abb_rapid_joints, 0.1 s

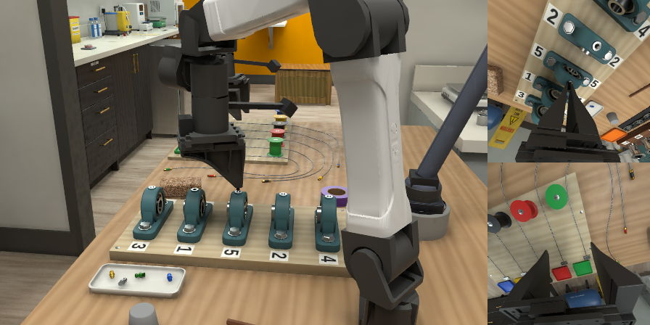R joints 1 28 72 84 90 1, 397 -294 107, -6 1 -100, 0 100 1, 75. L joints 31 12 96 73 90 58, 301 112 96, 1 -1 -100, -45 89 -1, 6. Camera 117 795 386, 23 -91 -34, -97 -25 0
T_ROB_R: MoveAbsJ [0.7,27.7,71.8,83.7,89.5,0.7], vmax, fine, tool0;
T_ROB_R: g_MoveTo 75.0;
T_ROB_L: MoveAbsJ [30.9,11.5,95.5,72.6,89.9,57.7], vmax, fine, tool0;
T_ROB_L: g_MoveTo 5.8;

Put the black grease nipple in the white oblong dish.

T_ROB_L: MoveAbsJ [29.8,7.8,99.0,72.7,89.9,80.9], vmax, fine, tool0;
T_ROB_L: g_MoveTo 0.0;
